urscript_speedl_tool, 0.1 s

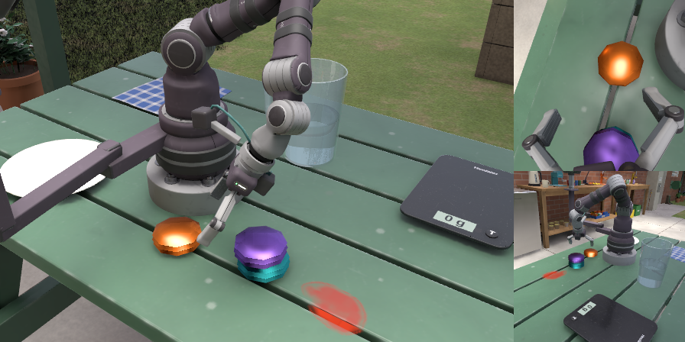R -65 443 574, -55 84 5, 9 0 100, 92. Camera 520, 0 54 84, 100 0 0

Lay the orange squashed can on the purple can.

speedl(in_tool([0.060, 0.032, 0.076, -0.63, -0.03, 0.95]), a=5)
rq_move(0)
